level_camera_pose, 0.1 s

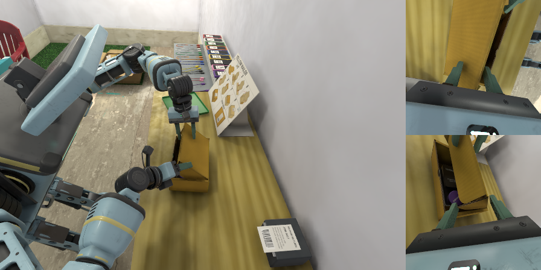R -33 608 466, 60 49 63, 68 -72 -8, 72. L -21 584 616, 15 97 -18, -99 15 0, 47. Base. Camera 1582, 5 68 73, 100 -7 0
R492652367560549563568428492072 L495646404515597482401515500047 B500500500

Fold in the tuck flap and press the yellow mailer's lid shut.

R493652367556553564570428499079 L495647404515597482401515500045
